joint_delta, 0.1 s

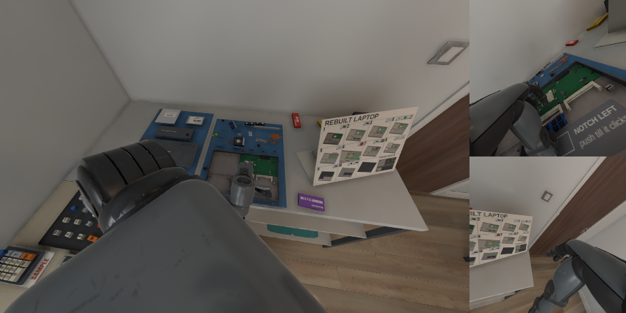R joints 59 74 -26 98 -108 88 -149, 581 -241 430, 0 0 -100, 100 0 0, 96, tips 17 -13 122, 29 106 123, 6 107 125, -18 107 121. L joints -23 39 -40 124 -36 -82 94, 363 265 29, 14 13 -98, -72 -67 -19, 32, tips 17 -13 110, 27 -79 111, 6 -44 75, -13 -40 66. Torso joints 737. Base. Head 48 55. Camera 99 54 661, 39 43 -82, 74 -68 0

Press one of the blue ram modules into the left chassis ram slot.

R499500500498500499498500 L491520502500503534496501t500500500i500500500m500500500r500500500 E500500
